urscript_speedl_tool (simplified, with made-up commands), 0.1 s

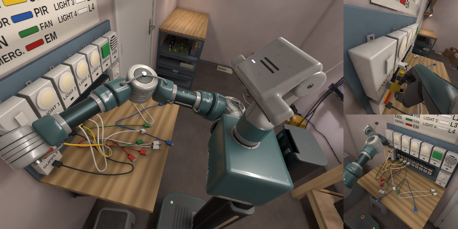R -347 488 315, -45 89 12, 14 -7 99, 8, tips 14 30 124, 16 62 126, 6 45 62, -10 43 56, -22 42 51. Base. Camera 738, 11 71 70, 99 -15 0

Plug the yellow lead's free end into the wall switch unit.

speedl(in_tool([0.010, 0.004, 0.009, 0.00, 0.00, 0.00]), a=5)
rq_move(255)
set_thumb([0.000, 0.000, 0.000])
set_index([0.000, 0.000, 0.000])
set_middle([0.000, 0.000, 0.000])
set_ring([0.000, 0.000, 0.000])
set_little([0.000, 0.000, 0.000])
set_base([0.000, 0.000, 0.00])
